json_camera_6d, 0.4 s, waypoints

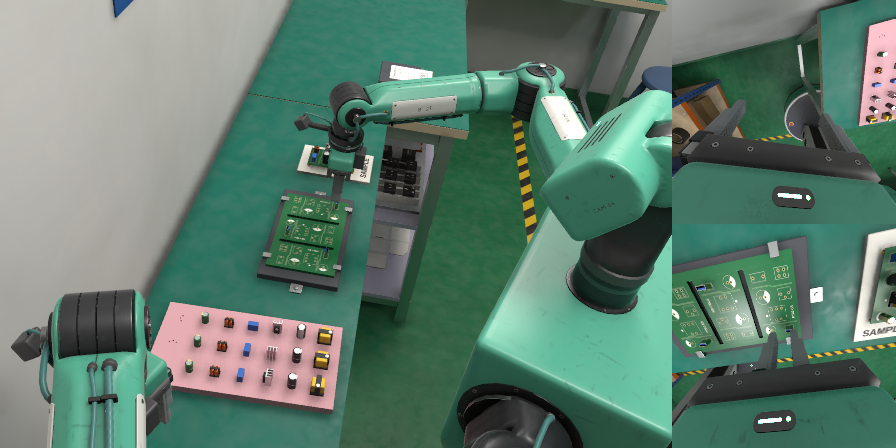R 2 -67 1377, -12 75 65, 13 -64 76, 19. L -234 253 731, -11 75 65, 49 -53 69, 110. Camera 915, 11 -75 -65
{"right": {"position": [0.002, -0.067, 1.377], "rotation": [-0.984, -0.178, 0.023, 0.134, -0.641, 0.755], "gripper": 0.019}, "left": {"position": [-0.234, 0.253, 0.731], "rotation": [-0.864, -0.395, 0.312, 0.492, -0.528, 0.692], "gripper": 0.110}}

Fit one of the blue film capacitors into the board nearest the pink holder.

{"right": {"position": [-0.053, 0.021, 1.263], "rotation": [-0.986, -0.164, 0.012, 0.117, -0.646, 0.755], "gripper": 0.031}, "left": {"position": [-0.235, 0.253, 0.731], "rotation": [-0.864, -0.395, 0.312, 0.492, -0.528, 0.692], "gripper": 0.110}}
